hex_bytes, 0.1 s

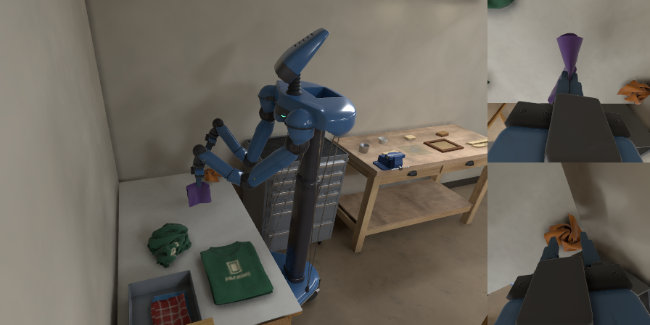R -222 969 1974, -34 92 18, -12 -23 97, 44. L -237 999 1565, -7 100 5, -22 -6 97, 6. Base. Camera 1206, 1 48 88, 100 -3 0

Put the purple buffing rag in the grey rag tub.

80080080080080080087C8537247BF7D68557DEF4D800800800
